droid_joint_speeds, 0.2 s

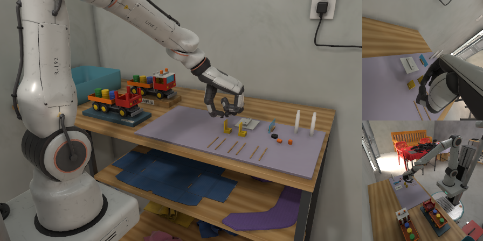R joints 9 2 121 -56 43 64, 574 -164 73, 1 -2 -100, 62 -79 2, 0, tips 25 56 155, 26 77 157, 9 62 106, -14 58 93, -30 55 85. Torso joints 375. Base. Camera -258 -545 465, 76 51 -40, 55 -84 -3

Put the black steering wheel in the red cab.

[0.08, 0.09, -0.16, 0.00, 0.12, -0.03, 0.91, 0.000, -0.055, 0.006, -0.007, 0.051, 0.000, 0.000, 0.000, 0.000, 0.000, 0.000, 0.000, 0.000, 0.000, 0.000, 0.000, 0.000, 0.000, 0.00]
